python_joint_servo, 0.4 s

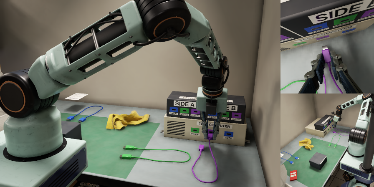R joints -89 -58 -119 97 -52 42 -15, 452 -405 883, 33 0 -94, 1 -100 1, 17. Torso joints 347. Base. Camera -460 -438 1282, 91 30 -27, 31 -95 -1
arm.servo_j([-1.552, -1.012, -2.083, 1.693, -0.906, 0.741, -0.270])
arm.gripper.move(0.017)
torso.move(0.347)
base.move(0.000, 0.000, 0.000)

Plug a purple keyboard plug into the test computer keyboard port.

arm.servo_j([-1.553, -1.021, -2.080, 1.685, -0.904, 0.738, -0.275])
arm.gripper.move(0.000)
